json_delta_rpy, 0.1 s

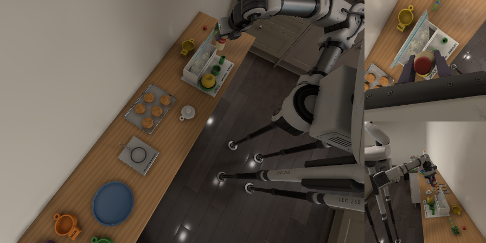R 585 -236 1162, 27 -31 -91, -76 -65 -1, 37. Base. Camera 527 347 1700, 10 -30 -95, -91 -41 3

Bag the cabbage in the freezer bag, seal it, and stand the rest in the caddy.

{"arm": {"position": {"x": -2.6, "y": -1.4, "z": -23.4}, "rotation": {"roll": 0.1, "pitch": 0.1, "yaw": -0.3}, "grip": 0.31}}
